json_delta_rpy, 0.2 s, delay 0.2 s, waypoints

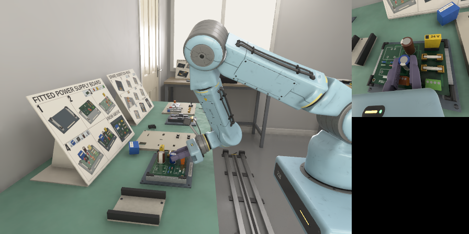R 519 -83 43, 90 21 -37, 22 -98 -2, 20. Camera 433 580 383, 12 -95 -29, -99 -13 2

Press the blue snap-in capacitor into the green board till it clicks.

{"arm": {"position": {"x": 0.0, "y": 0.0, "z": 4.0}, "grip": 0.00}}
